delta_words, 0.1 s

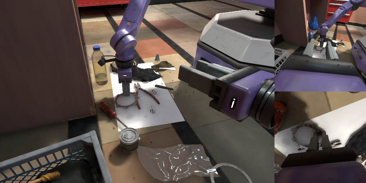R -50 440 588, 0 100 0, -4 0 100, 16. L 108 177 300, -57 10 81, 82 10 56, 40. Camera 454, -1 60 80, 100 1 0

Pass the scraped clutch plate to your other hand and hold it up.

R up 6 tipaway 0 close 16 L right 0
